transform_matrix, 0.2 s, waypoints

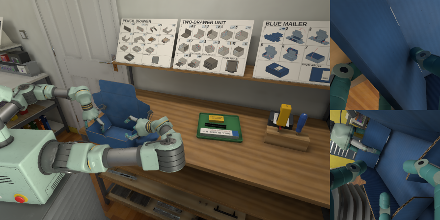R 388 -325 103, 40 83 -39, -18 -34 -92, 60, tips 0 -38 147, 33 19 147, -33 19 147. L 453 -91 31, -3 -11 -99, -30 -95 11, 39, tips 0 47 147, 14 -8 147, -16 -10 147. Base. Camera -417 -634 738, 84 12 -53, 11 -99 -4
right matrix: 0.899 -0.178 0.400 0.388 -0.438 -0.345 0.830 -0.325 -0.010 -0.922 -0.388 0.103; gripper: 0.060; thumb: 0.000 -0.038 0.147; index: 0.033 0.019 0.147; middle: -0.033 0.019 0.147
left matrix: 0.954 -0.298 -0.031 0.453 -0.299 -0.948 -0.107 -0.091 0.003 0.111 -0.994 0.031; gripper: 0.039; thumb: 0.000 0.047 0.147; index: 0.014 -0.008 0.147; middle: -0.016 -0.010 0.147
base: 0.000 0.000 0.000

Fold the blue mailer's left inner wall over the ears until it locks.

right matrix: 0.902 -0.159 0.401 0.388 -0.431 -0.348 0.833 -0.326 0.007 -0.924 -0.382 0.094; gripper: 0.074; index: 0.034 0.029 0.148; middle: -0.035 0.040 0.146
left matrix: 0.955 -0.292 -0.045 0.454 -0.296 -0.944 -0.147 -0.090 0.000 0.154 -0.988 0.031; gripper: 0.017; index: 0.006 -0.004 0.147; middle: -0.009 -0.005 0.147
